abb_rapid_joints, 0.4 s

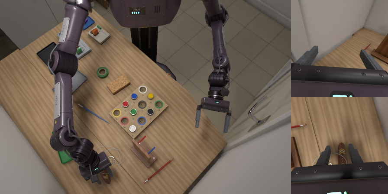R joints 59 23 -41 42 -59 -29 -131, 726 -222 79, 41 22 -88, 47 -88 0, 46. L joints -16 25 1 112 -15 -16 -150, 566 241 137, 93 -25 -28, -24 -97 6, 110. Torso joints 800. Base. Camera 781 -39 1035, -39 1 -92, 8 100 -2
T_ROB_R: MoveAbsJ [59.0,23.4,-41.0,42.0,-59.3,-29.4,-130.6], vmax, fine, tool0;
T_ROB_R: g_MoveTo 45.9;
T_ROB_L: MoveAbsJ [-15.8,25.4,1.2,112.1,-15.2,-16.1,-150.0], vmax, fine, tool0;
T_ROB_L: g_MoveTo 110.0;
Set_torso [800.0];
Set_base [0.0,0.0,0.0];

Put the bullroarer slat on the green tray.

T_ROB_R: MoveAbsJ [59.0,23.8,-40.2,43.0,-60.2,-30.1,-130.2], vmax, fine, tool0;
T_ROB_L: MoveAbsJ [-15.8,25.7,1.5,113.1,-15.5,-16.9,-149.4], vmax, fine, tool0;
Set_torso [784.7];
